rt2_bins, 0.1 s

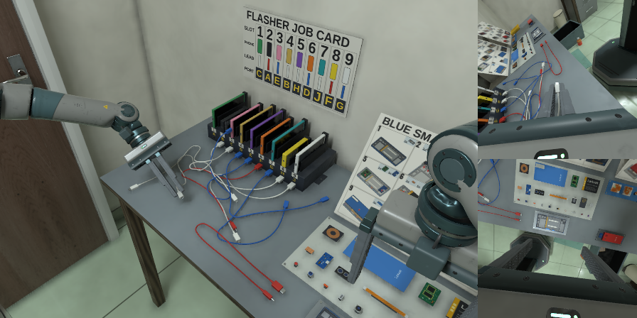R 490 -324 288, 0 0 -100, 0 -100 0, 128. L 579 273 62, -5 -80 -59, -86 34 -38, 12. Base. Camera 156 -312 756, 59 50 -64, 64 -77 -1

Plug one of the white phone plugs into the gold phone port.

0 128 128 128 128 128 128 0 132 128 130 125 120 140 255 128 128 128
